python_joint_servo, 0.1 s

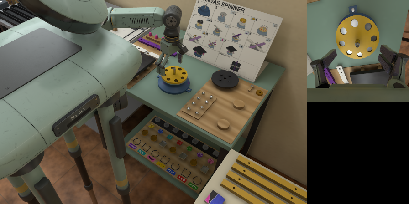R joints -64 105 72 124 68 96 36, 598 -9 80, 0 0 -100, -99 17 0, 111. Torso joints 619. Base. Camera -212 -548 836, 55 44 -71, 61 -79 -1
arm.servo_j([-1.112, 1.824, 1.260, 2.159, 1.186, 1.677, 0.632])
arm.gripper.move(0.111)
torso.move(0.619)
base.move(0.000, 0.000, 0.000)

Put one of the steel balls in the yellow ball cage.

arm.servo_j([-1.086, 1.893, 1.170, 2.127, 1.082, 1.716, 0.565])
arm.gripper.move(0.074)
